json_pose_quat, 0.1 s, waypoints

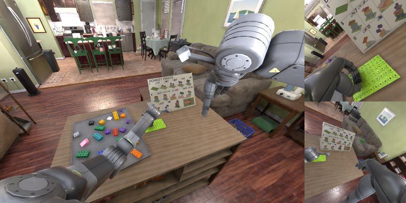R 437 7 427, 0 0 -100, 100 0 0, 96, tips 15 -12 123, 21 106 124, 4 106 125, -13 107 122, -28 104 102. L 593 304 40, 0 0 -100, -71 -70 0, 26, tips 15 -24 124, 24 -65 126, 6 -66 125, -10 -42 56, -22 -42 51. Base. Camera 73 39 661, 73 35 -59, 43 -90 0
{"right": {"position": [0.437, 0.007, 0.427], "rotation": [0.000, -0.707, -0.707, 0.001], "gripper": 0.096, "thumb": [0.015, -0.012, 0.123], "index": [0.021, 0.106, 0.124], "middle": [0.004, 0.106, 0.125], "ring": [-0.013, 0.107, 0.122], "little": [-0.028, 0.104, 0.102]}, "left": {"position": [0.593, 0.304, 0.040], "rotation": [0.002, -0.922, 0.387, 0.000], "gripper": 0.026, "thumb": [0.015, -0.024, 0.124], "index": [0.024, -0.065, 0.126], "middle": [0.006, -0.066, 0.125], "ring": [-0.010, -0.042, 0.056], "little": [-0.022, -0.042, 0.051]}, "base": [0.000, 0.000, 0.000]}

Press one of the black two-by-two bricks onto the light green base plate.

{"left": {"position": [0.593, 0.304, 0.041], "rotation": [0.001, -0.922, 0.388, 0.000], "gripper": 0.012, "thumb": [0.017, -0.043, 0.120], "index": [0.022, -0.055, 0.123], "middle": [0.006, -0.058, 0.123], "ring": [-0.010, -0.043, 0.056], "little": [-0.021, -0.041, 0.051]}}
